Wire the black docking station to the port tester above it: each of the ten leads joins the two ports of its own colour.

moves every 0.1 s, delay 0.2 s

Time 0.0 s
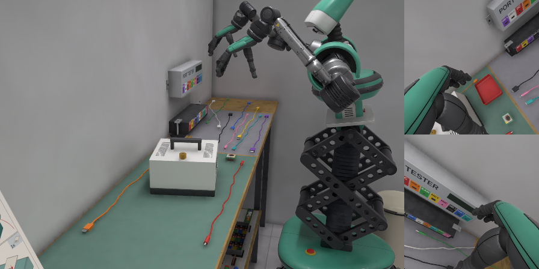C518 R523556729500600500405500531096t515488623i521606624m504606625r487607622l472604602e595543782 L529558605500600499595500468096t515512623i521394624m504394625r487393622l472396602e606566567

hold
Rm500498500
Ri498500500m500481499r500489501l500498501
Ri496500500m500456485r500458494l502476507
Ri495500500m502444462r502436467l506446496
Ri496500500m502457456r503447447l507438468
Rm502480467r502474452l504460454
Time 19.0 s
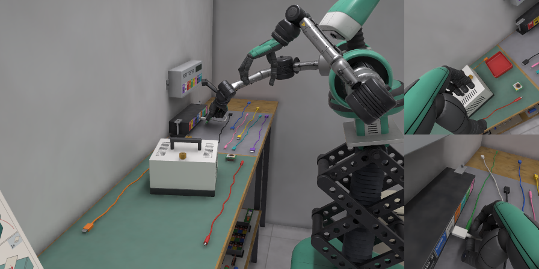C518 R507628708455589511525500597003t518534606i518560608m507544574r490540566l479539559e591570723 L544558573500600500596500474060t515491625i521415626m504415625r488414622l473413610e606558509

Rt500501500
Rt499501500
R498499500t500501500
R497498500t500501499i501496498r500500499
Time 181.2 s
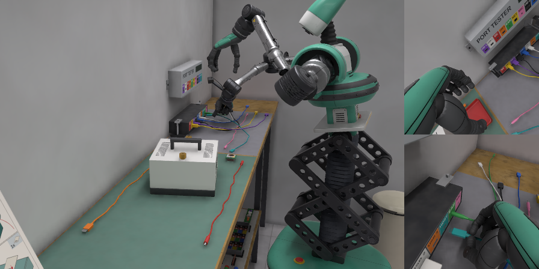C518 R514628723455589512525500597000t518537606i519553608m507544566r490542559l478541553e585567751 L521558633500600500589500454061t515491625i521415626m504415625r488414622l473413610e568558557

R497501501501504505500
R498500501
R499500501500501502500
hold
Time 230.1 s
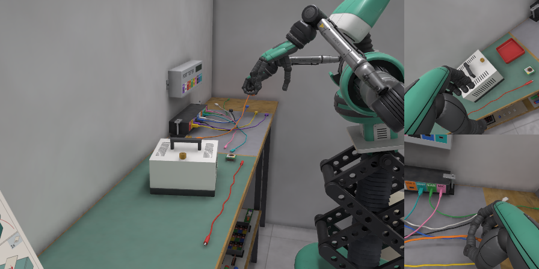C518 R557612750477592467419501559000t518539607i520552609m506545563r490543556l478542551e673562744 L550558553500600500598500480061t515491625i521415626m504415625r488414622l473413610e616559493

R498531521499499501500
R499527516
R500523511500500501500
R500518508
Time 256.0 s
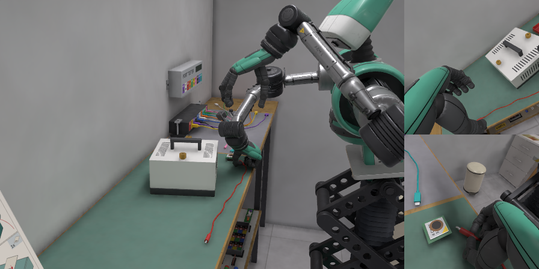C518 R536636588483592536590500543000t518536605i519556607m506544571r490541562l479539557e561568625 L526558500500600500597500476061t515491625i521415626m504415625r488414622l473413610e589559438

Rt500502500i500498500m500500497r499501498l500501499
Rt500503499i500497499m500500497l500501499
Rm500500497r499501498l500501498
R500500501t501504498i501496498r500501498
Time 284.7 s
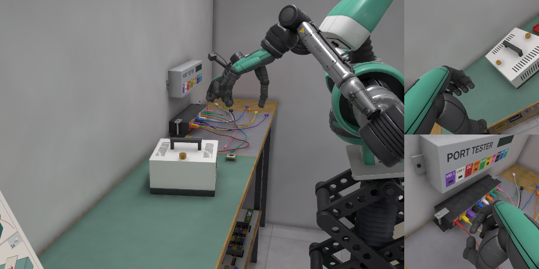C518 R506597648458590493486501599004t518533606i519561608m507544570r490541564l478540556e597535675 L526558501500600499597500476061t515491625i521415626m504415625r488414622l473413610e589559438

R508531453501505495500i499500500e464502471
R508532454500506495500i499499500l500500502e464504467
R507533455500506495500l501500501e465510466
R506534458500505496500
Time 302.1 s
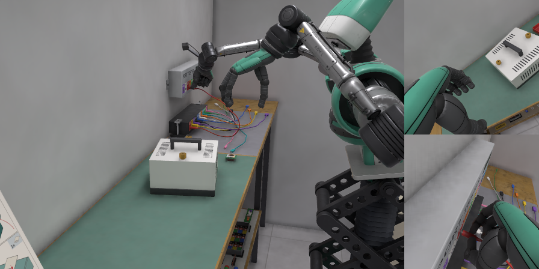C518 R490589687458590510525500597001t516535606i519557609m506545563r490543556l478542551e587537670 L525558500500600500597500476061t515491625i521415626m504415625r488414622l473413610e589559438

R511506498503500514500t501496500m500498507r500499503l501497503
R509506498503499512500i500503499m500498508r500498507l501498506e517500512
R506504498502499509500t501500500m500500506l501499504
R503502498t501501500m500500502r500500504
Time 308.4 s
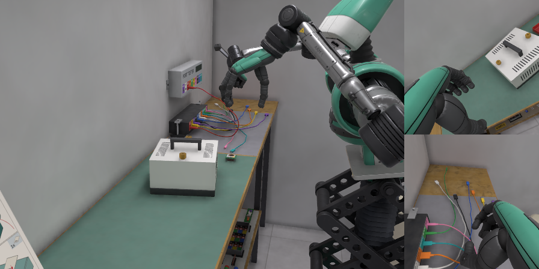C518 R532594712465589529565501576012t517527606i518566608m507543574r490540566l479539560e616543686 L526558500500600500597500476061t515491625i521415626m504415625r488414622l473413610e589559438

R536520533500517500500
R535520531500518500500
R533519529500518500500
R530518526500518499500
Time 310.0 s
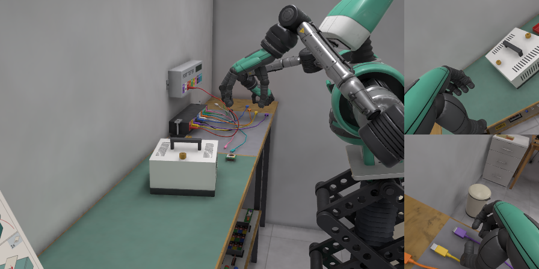C518 R576621750508589544598500482012t517527606i518566608m507543574r490540566l479539560e611556686 L526558500500600500597500476061t515491625i521415626m504415625r488414622l473413610e589559438

R499515504
R498508501
hold
hold
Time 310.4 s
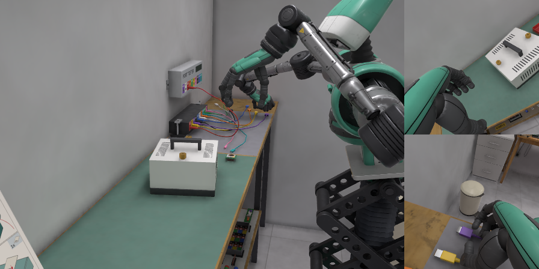C518 R576628753512589544596500474012t517527606i518566608m507543574r490540566l479539560e604561684 L526558501500600500597500476061t515491625i521415626m504415625r488414622l473413610e589559438

hold
hold
hold
R501499501
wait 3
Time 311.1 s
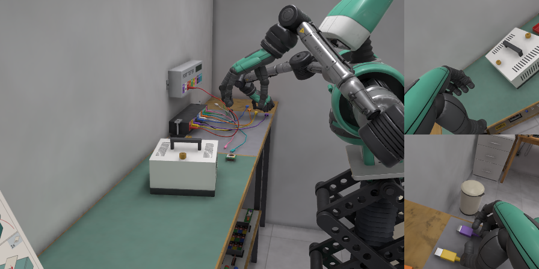C518 R577628753512589544597500474012t517527606i518566608m507543574r490540566l479539560e604561684 L526558500500600500597500476061t515491625i521415626m504415625r488414622l473413610e589559438

R503502500500501500500
R506505500
R510510500499501500500
R512513500499501500500
R509513500
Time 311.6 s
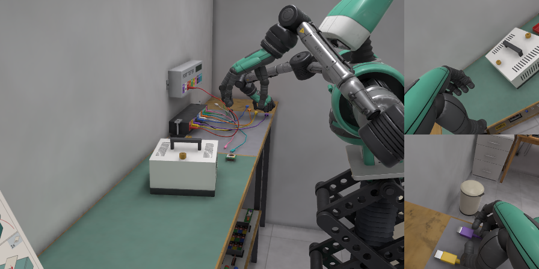C518 R578629753512589544596500473012t517527606i518566608m507543574r490540566l479539560e606562685 L526558500500600500597500476061t515491625i521415626m504415625r488414622l473413610e589559438

R505511500
R501508500
R500506500
hold
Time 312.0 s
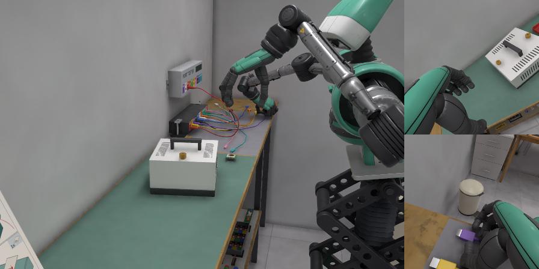C518 R582634753513589543596500472012t517527606i518566608m507543574r490540566l479539560e607564685 L526558501500600500597500476061t515491625i521415626m504415625r488414622l473413610e589559438

hold
R500500500
hold
Rt500503500i500497500
Rt500505500i500495500
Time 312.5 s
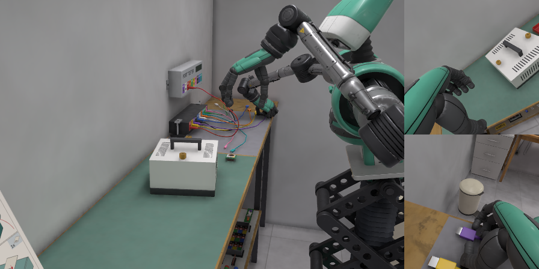C518 R581636753513589543596500472012t517527606i518566608m507543574r490540566l479539560e606564685 L526558500500600500597500476061t515491625i521415626m504415625r488414622l473413610e589559438

hold
Ri501495500
Rt500498500i500499500
Rt500500498i500497498m500500499r500500499l500500499
Rt501503497i501496497m500500497r500500497l500500497
Rt500503499i500498499l501500497
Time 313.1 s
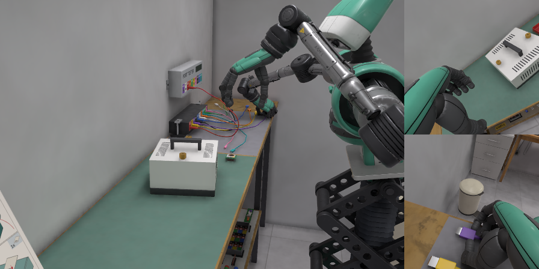C518 R581636753513589543596500472008t517530607i518562608m507543574r490540566l479539560e606564685 L526558500500600500597500476061t515491625i521415626m504415625r488414622l473413610e589559438

R500500500i500498500m500500497r500500497
Rm500500497r500500497l501501498
Rm500500497
Rm500500497r500501498l500501498
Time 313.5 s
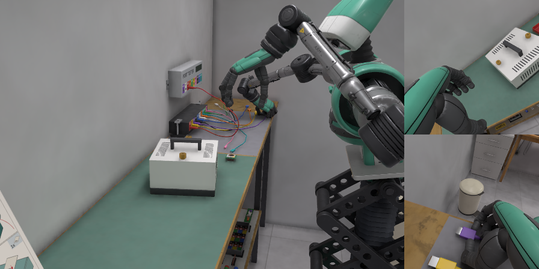C518 R581636753513589543596500472006t518531606i518562608m507543571r490540563l479539557e606564685 L526558500500600500597500476061t515491625i521415626m504415625r488414622l473413610e589559438

hold
Ri501497499m500501498r500501498
Rt500502498i501496498m500501498l500501499
Rt500503498i501495498m500501498r500501498l500501498
Rt500501499i500497499r500501498
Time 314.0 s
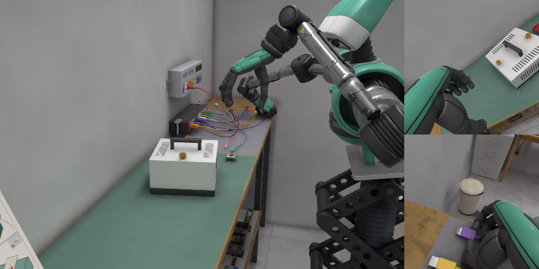C518 R581636753513589543596500472006t518531606i518562608m507544567r490541560l479540554e606564685 L526558500500600500597500476061t515491625i521415626m504415625r488414622l473413610e589559438

R501497500r500501499
R501494500m500500501l500500501
R501491500r500500501
R500489500
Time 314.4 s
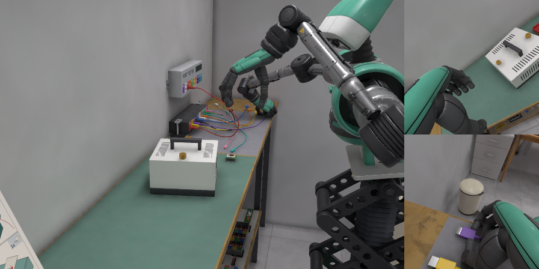C518 R581635753513589543596500472006t518532606i518562608m507544566r490542558l479541553e607563685 L526558500500600500597500476061t515491625i521415626m504415625r488414622l473413610e589559438

R500490500
R500492500
R500495500
hold
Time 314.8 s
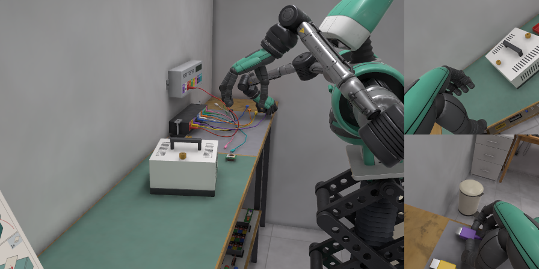C518 R582631753512589543596500472006t518532606i518562608m507544567r490542559l478541554e608562686 L526558500500600500597500476061t515491625i521415626m504415625r488414622l473413610e589559438

hold
hold
R501494500t500502499i501496498
R502486499m500500499r500500499l500500499
R503475496500499500500t500503499i501494498m500500498r499500498
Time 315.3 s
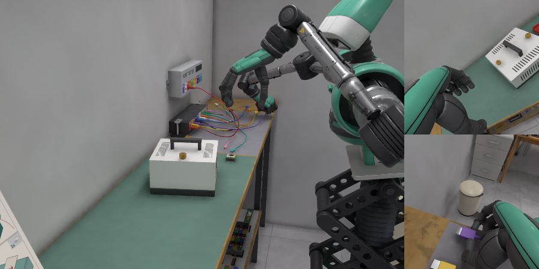C518 R581630753513589543596500472006t518532606i518562608m507544567r490542559l478541554e609561686 L526558500500600500597500476061t515491625i521415626m504415625r488414622l473413610e589559438

R502467491500497500500l500500498
R498465481500493500500t500504499m500500498r500501498
R493467470500489500500t500505498i501493497
R488473462500485500500t500506497i501492496r500501499l500501499
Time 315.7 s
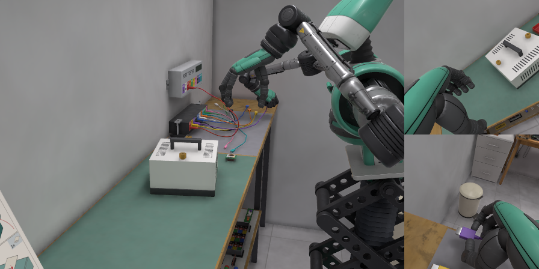C518 R582619750511589544597500475006t518531606i518561608m507544565r490542557l478541552e618556688 L526558501500600500597500476061t515491625i521415626m504415625r488414622l473413610e589559438

R485479457500482500500t500507497m500501499
R483483455500481499500t500508497i502491495e516492501 Le499500500
R483484455500482499500t500509496i502490494e509484499 Le499500500
R483483455500482500500e505480498 Le499500500
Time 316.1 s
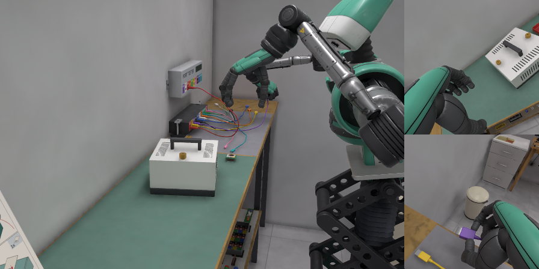C518 R576608734500589546600501498006t518531606i518561608m507545563r490543556l478542551e629553689 L526558500500600499597500476061t515491625i521415626m504415625r488414622l473413610e589559438

R484483455500482500500t501509496r500500499e503481497
R483484456500482500500e499483497
R481485456500482499500e495485497
R482484456499481499500e494484496
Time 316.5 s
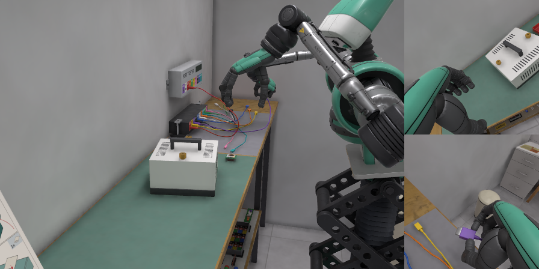C518 R568601716488588545597501525007t518531607i518561608m507545563r490543556l478542551e631546688 L526558500500600499597500476061t515491625i521415626m504415625r488414622l473413610e588560438

R484483456499481500500e493484495 Le502498499
R484484456500482500500e491486496
R482485456500482500500e487489496
R481487457500481500500e485492496
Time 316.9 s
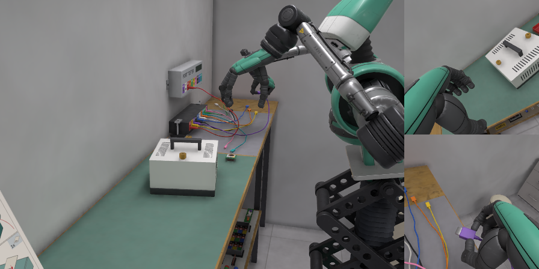C518 R560595697477588540587500550007t518531607i518561608m507545563r490543556l478542551e627540687 L526558500500600500597500476061t515491625i521415626m504415625r488414622l473413610e589559438

R479488459499481500500e484494496
R479491461499482500500e482493495
R479495465500484500500
R479499473500486500500
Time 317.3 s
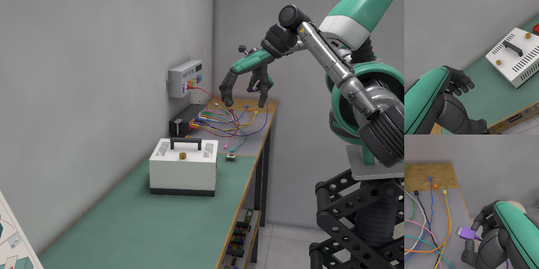C518 R552589679467588533571500571007t518531607i518561608m507545563r490543556l478542551e620536685 L526558500500600499597500476061t515491625i521415626m504415625r488414622l473413610e589559438

R477502480499489501500t500508496i502491495
R469501486499489501500t500507497
R459499490500488500500t500506497i502492496
R451497495500488500500t500505498i501493497m500500499
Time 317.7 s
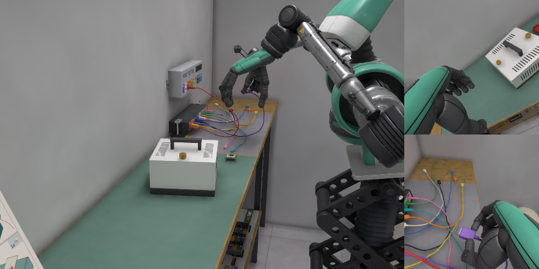C518 R542589668461588526556500583007t518531607i518561608m507545563r490543556l478542551e612532681 L526558500500600499597500476061t515491625i521415626m504415625r488414622l473413610e589559438

R447494500500488501500t500506498i501492496e475492485
R445491504500489501500t500507497e476492484
R446490506500490501500t500508497i501491495
R447491507500491501500t500509496i502490494
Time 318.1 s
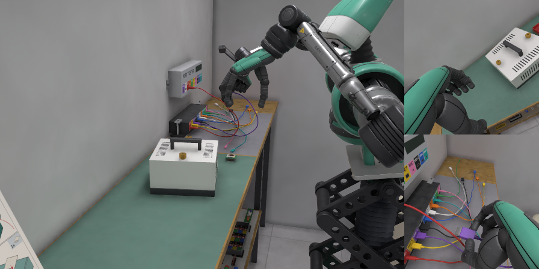C518 R521588666458589519541500591007t518531607i518561608m507545562r490543556l478542551e600529675 L526558500500600499597500476061t515491625i521415626m504415625r488414622l473413610e589559438

R449493508500491501500
R455499508500493502500
R463506507501496502500
R475509506501498501500
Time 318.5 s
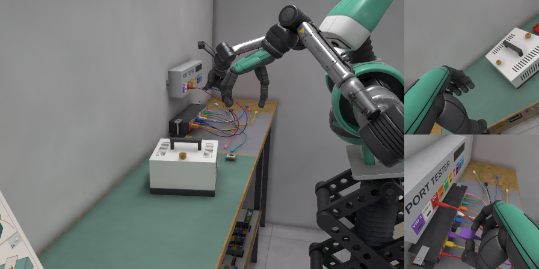C518 R499585669456589513529501596007t518531607i518561608m507545562r490543556l478542551e590530668 L526558500500600499597500476061t515491625i521415626m504415625r488414622l473413610e589559438

R485508505
R494505503t501507497i502491495
Rt500504498i501494497
R500499501500500501500t500503498m500500501
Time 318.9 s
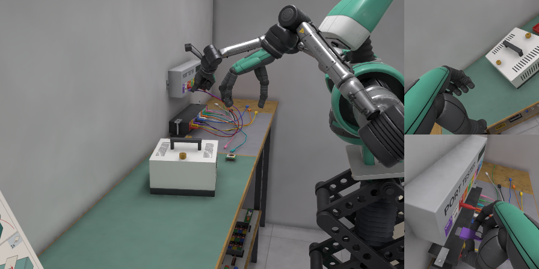C518 R490589671455588512527500596007t518531607i518561608m507545562r490543556l478542551e585533665 L525558500500600500597500476061t515491625i521415626m504415625r488414622l473413610e589559438

R500499501i501495497
Rr500500501
Rt500503499
hold
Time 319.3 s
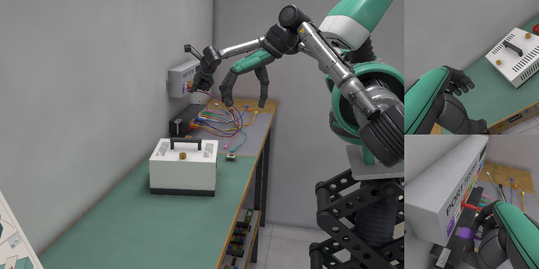C518 R490589671454588512527500596007t518531606i518561608m507545563r490543556l478542551e585533665 L526558500500600500597500476061t515491625i521415626m504415625r488414622l473413610e589559438

hold
R499500500500500499500
R496500501499501498500
R494500501
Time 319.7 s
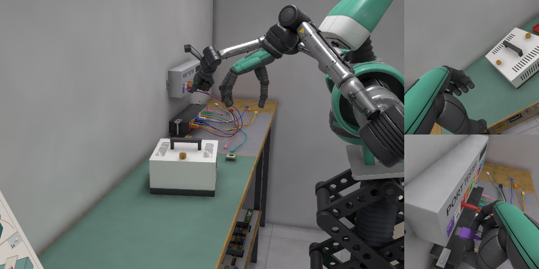C518 R490589671454588512527500596007t518531607i519561608m507545563r490543557l478542551e585533665 L526558500500600500597500476061t515491625i521415626m504415625r488414622l473413610e589559438

R494500502
R496500502
R497499501
R497499500
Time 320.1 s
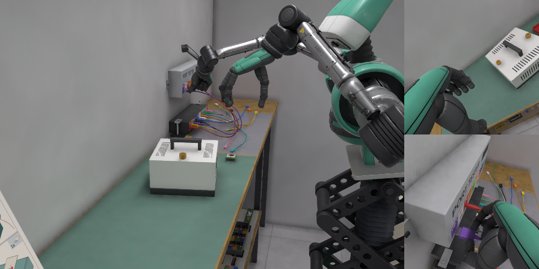C518 R488589672456589512527501596007t518531607i519561608m507545563r490543557l478542551e583534664 L526558500500600500597500476061t515491625i521415626m504415625r488414622l473413610e589559438

hold
Rt501504498i501494497
Rt501505498i501493497
Rt501506497i501492496r500500499
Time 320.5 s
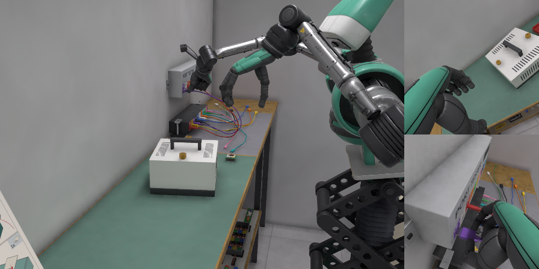C518 R487589672456589512528501596007t517531606i519561608m507545563r490543557l478542551e582534663 L526558500500600500597500476061t515491625i521415626m504415625r488414622l473413610e589559438

Rt501508497i501491495
R498500501500502500500t502514493i503485491m500499501r500500501l501499501
R496500501500503500500t503522487i505478485r500500501
R494500501500504500500t504523486i505477484l501500500
R492499502500505500500t504524486m500500499r500500499
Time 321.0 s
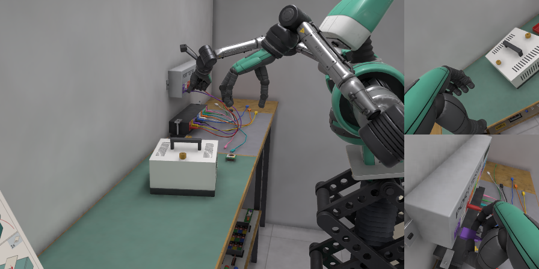C518 R487589672456589513529501596006t517532606i518561608m507545564r490543557l478542551e581534662 L526558500500600500597500476061t515491625i521415626m504415625r488414622l473413610e589559438

R490500502500505500500
R490500502
R492501502500502500500
hold
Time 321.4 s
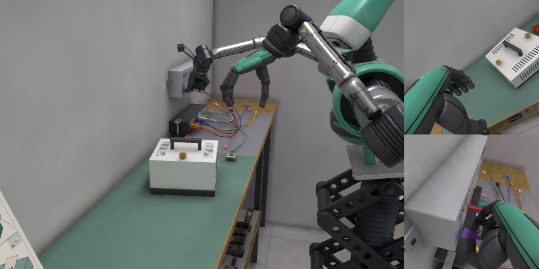C518 R485589672457589515535501594006t515532606i518561608m507545563r490543556l478542551e578535659 L526558500500600500597500476061t515491625i521415626m504415625r488414622l473413610e589559438

hold
hold
R498500501t506521488i504478486
Rt503510496i502489495
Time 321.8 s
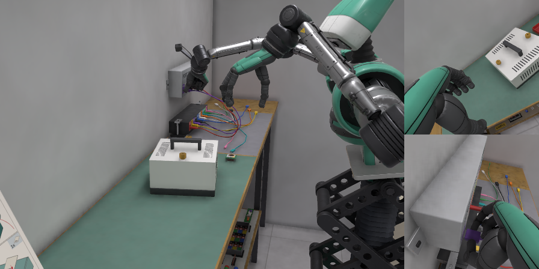C518 R484589672457589516536501593006t515532606i518561608m507545563r490543556l478542551e577536658 L526558500500600500597500476061t515491625i521415626m504415625r488414622l473413610e589559438

R499499501t499500500i500499500
Rt500499500i500501500
R498500501t500498500i499502500
Rt501497501i500503500
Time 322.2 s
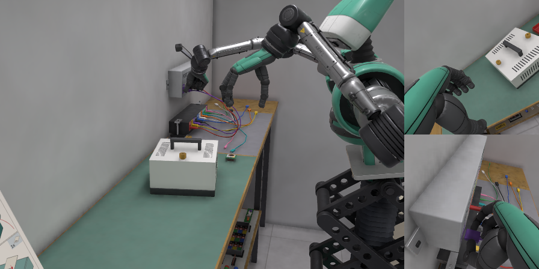C518 R484589672457589516536501593006t515532606i519562609m507545563r490543556l478542551e578535658 L526558500500600500597500476061t515491625i521415626m504415625r488414622l473413610e589559438

Rt500495500i499504500
Rt501495500i499505499m500499505r500499502l500498502
Rt501497499i499503499m500498507r500498506l500498505
R502500500t503502500i500497500m499499511r500498510l500498508
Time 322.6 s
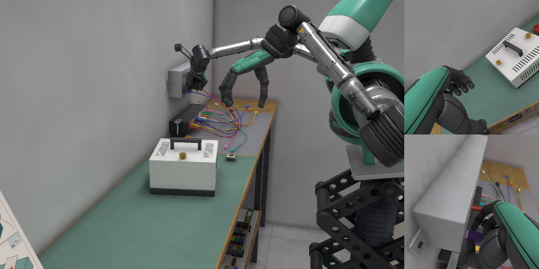C518 R483589673457589516536501593012t515528607i518566608m507545563r490543556l478542551e577536658 L525558500500600500597500476061t515491625i521415626m504415625r488414622l473413610e589559438

R512500498500497500500t502505500i500495500
R524500495501494500500
R521499496500493500500t501504500i501495500m500501501r500500501e520489517
R509499499500495500500t500502500i501495500
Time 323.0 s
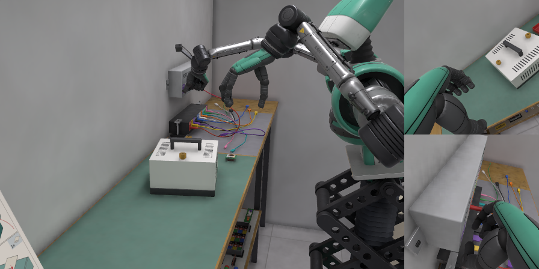C518 R486589672457589515534501594010t517529607i518564608m506543574r490540566l478539559e582534663 L525558500500600500597500476061t515491625i521415626m504415625r488414622l473413610e589559438

R500499501500496499500i501495500
R498501501500496499500t499502500i500495500
Rt500503500
Rt500504500
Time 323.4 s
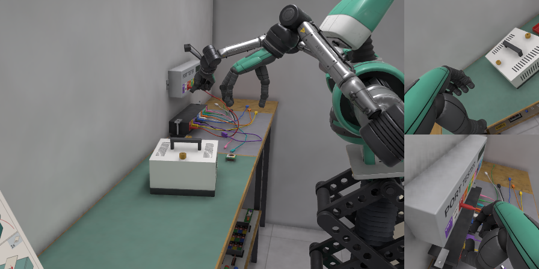C518 R490589671456589512526500596004t517532607i519559608m506544574r490540566l478539559e585532665 L526558500500600500597500476061t515491625i521415626m504415625r488414622l473413610e589559438

R499499501t500504500
R497499501t500503500
R495500500500501500500t500500498i500497498
R494500500500502500500t500499500i500500499
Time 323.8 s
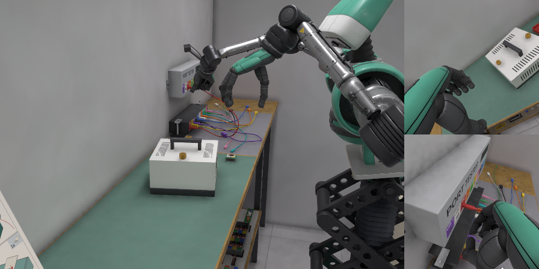C518 R490589672456589511525500597000t517536607i518557608m506544574r490540566l478539559e585532665 L526558500500600500597500476061t515491625i521415626m504415625r488414622l473413610e589559438

R494500501500503500500t500500499i500498499
R495500501500503500500t501504498i501496498m500500498r500500498l501500499
R496500501500503500500t501507496i501493496m500500497r500500497l501500497
R496500501500503500500t500501501i500501501m500500501r500500501l501500500
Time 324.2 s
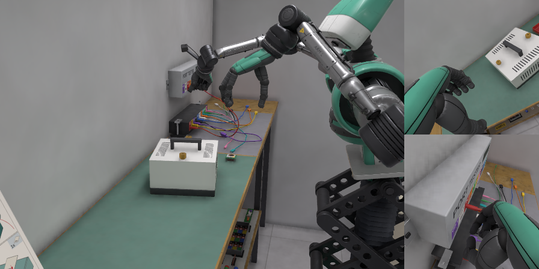C518 R487589672456589512528500596000t517536606i519555607m506544574r490540566l478539559e582533662 L526558500500600500597500476061t515491625i521415626m504415625r488414622l473413610e589559438

Ri499504502m500500502r500500501
Rl500500502
R500499500
hold
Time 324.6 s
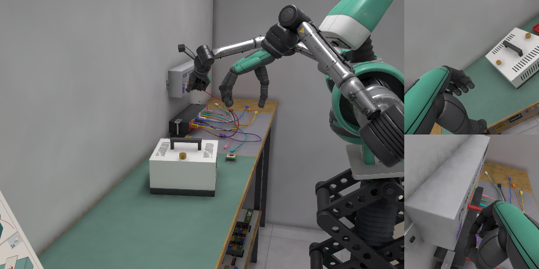C518 R486589672457589514531500595000t518538606i519555607m506543574r490540566l479539559e580534661 L526558500500600500597500476061t515491625i521415626m504415625r488414622l473413610e589559438

hold
hold
hold
hold
